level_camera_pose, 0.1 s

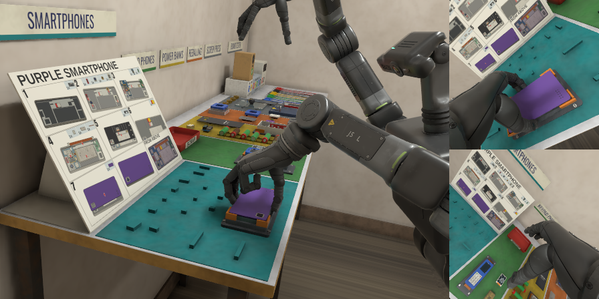R 107 45 1027, 0 100 0, -100 0 3, 96, tips 15 -12 123, 21 106 124, 4 106 125, -13 107 122, -28 104 102. L 94 353 723, -1 100 -1, 95 0 -30, 70, tips 15 -4 124, 24 -88 125, 6 -88 125, -10 -43 56, -22 -42 51. Base. Camera 386, 3 32 95, 100 -9 0
R527511507500600500400500503096t500500500i500500500m500500500r500500500l500500500 L523588431499600499595500470070t500500500i500500500m500500500r500500500l500500500 B500500500

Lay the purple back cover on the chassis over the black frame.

L523588431500600499595500470071t500501500i500499500m500499500l501500500
